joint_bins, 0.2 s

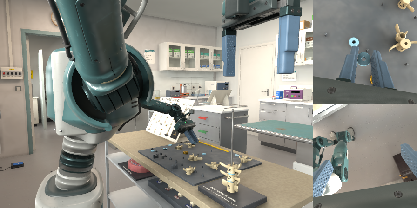R joints 29 121 2 118 -49 104 -155, 257 -384 1255, 0 0 -100, 0 -100 0, 110. L joints 64 63 -81 73 -50 56 -80, 535 329 925, 26 -66 -71, -93 -37 0, 22. Torso joints 453. Base. Camera -1 -672 1233, 31 95 -10, 95 -31 -1

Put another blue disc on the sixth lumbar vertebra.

128 128 128 128 128 128 128 255 140 133 127 154 116 127 153 44 128 128 128 128
